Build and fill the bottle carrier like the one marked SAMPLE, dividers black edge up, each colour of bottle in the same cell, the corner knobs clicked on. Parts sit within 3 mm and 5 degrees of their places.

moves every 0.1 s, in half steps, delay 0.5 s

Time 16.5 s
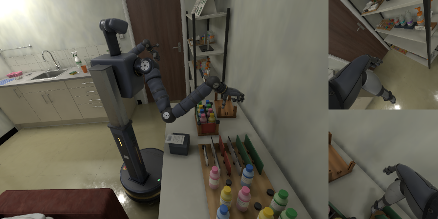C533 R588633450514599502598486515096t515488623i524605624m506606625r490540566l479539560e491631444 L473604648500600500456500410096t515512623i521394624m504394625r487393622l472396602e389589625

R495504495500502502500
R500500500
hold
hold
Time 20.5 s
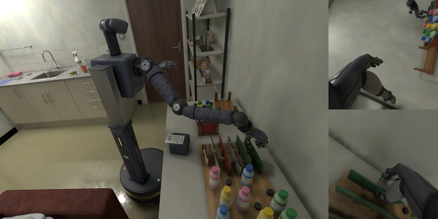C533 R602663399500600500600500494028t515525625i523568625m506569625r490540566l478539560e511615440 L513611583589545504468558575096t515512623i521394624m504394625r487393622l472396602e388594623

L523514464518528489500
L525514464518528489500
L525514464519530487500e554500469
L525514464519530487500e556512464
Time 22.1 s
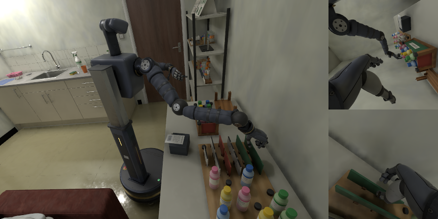C533 R602663399500600500600500494028t515525625i523568625m506569625r490540566l478539560e511615440 L530620556584528454542518589096t515512623i521394624m504394625r487393622l472396602e425593604

R493530495t500507500i500495500
R496538499t500506500i500495500m500495500
R500526500t500505500i500495500m500495500
Rt500505500i500495500
Rt500505500i500495500m500495500
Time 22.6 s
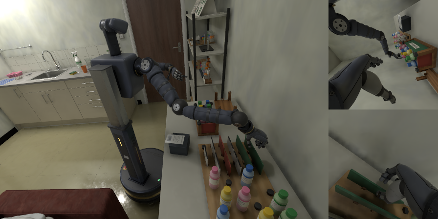C533 R602664399500600500600500493023t515528625i523566625m506567625r490540566l478539560e511615440 L530620557585528455542518589096t515512623i521394624m504394625r487393622l472396602e425593604

Rt500505500i500495500m500495500
Rt500506500i500494500m500495500
Rt500502500i500499500m500495500
Rt501513496i499494498m500496498
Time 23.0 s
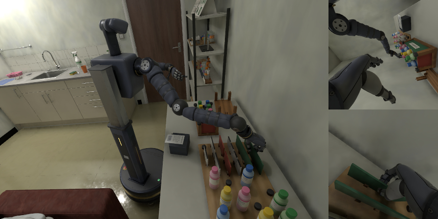C533 R602670398500600500600500492009t515535625i523559626m506560625r490540566l478539560e511616441 L530620557585528455542518589096t515512623i521394624m504394625r487393622l472396602e425593604

Rt504533483i496484492m499487492r500501498l501500498
Rt508549467i494475486m498478485r500500497
Rt509550462i494473484m498475483l501500497
R500494502t509549463i494472484r500500497
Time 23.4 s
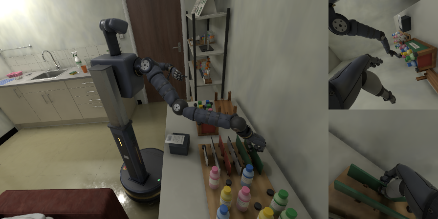C533 R601669398500600500600500492002t515539625i524556626m506556626r490540566l478539560e511616441 L530620557585528455542518589096t515512623i521394624m504394625r487393622l472396602e425593604

R499470504r500500497l501500497
R501444508t508548464
R502426531r500500497l500500498
R508420556500502500500l500500498
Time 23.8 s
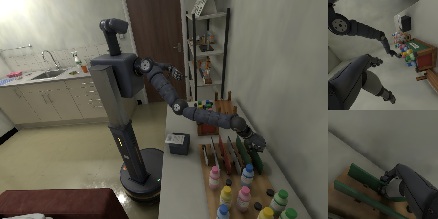C533 R601670398500600500600500492000t515542624i523555626m506555625r490540564l479539558e511616441 L530620557585528455542518589096t515512623i521394624m504394625r487393622l472396602e425593604

R512430578
R516444590500502500500r500501497l500501498
R517458597
R516466601502502500500
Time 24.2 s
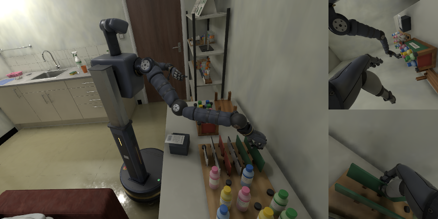C533 R602661400500600500600500492000t515542624i524555626m506555625r490540561l479539555e509616439 L530620556585528455542518589096t515512623i521394624m504394625r487393622l472396602e425593604

R516472603r500501499l500501499
R518476603500502498500
R517480605500502498500
R517484605r499501499l500501499
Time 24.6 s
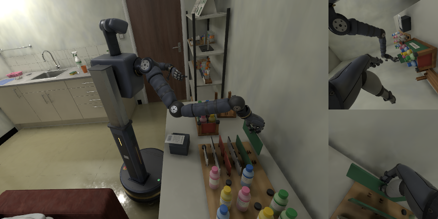C533 R605647417501600499600499491000t515542624i524555626m506555625r490540558l479540553e507620441 L530620557585528455542518589096t515512623i521394624m504394625r487393622l472396602e425593604

R517486605500502500500
R517488605500504498500
R515488605
R517490605
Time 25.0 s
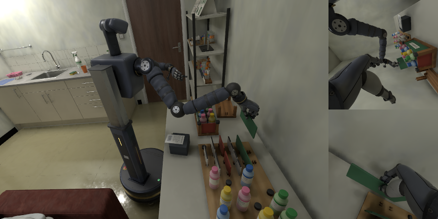C533 R608642437501600499599499489000t515542624i524555626m506555625r490541557l478541552e509622445 L530620556585528455542518589096t515512623i521394624m504394625r487393622l472396602e425593604

R517492605500502500500
R517492605
R515494605502502498500
R517496605502502498500
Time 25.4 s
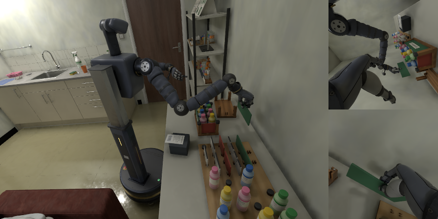C533 R612639463502600499599498487000t515542624i524555626m506555625r490542556l478542551e516624452 L530620557585528455542518589096t515512623i521394624m504394625r487393622l472396602e425593604

R517498605500502500500
R517502605500502500500
R515510605500502498500
R514516598500502498500
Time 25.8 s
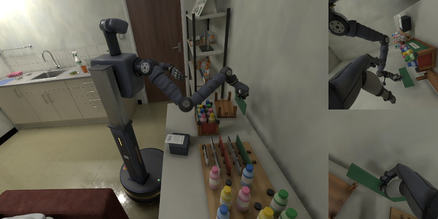C533 R615638484502600499599498486000t515542624i524555626m506555625r490542556l478542551e523623458 L530620557585528455542518589096t515512623i521394624m504394625r487393622l472396602e425593604

R510526577
R507532550502500498500
R502522521 L498500498
R499506504
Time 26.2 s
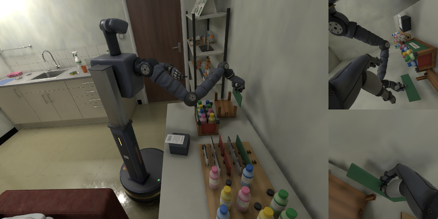C533 R619638507503600499599497484000t515542624i524555626m506555625r490542556l478542551e532620469 L530620557585528455542518589096t515512623i521394624m504394625r487393622l472396602e425593604

R498500500
hold
L500500502
R492504499498502498500e496502489
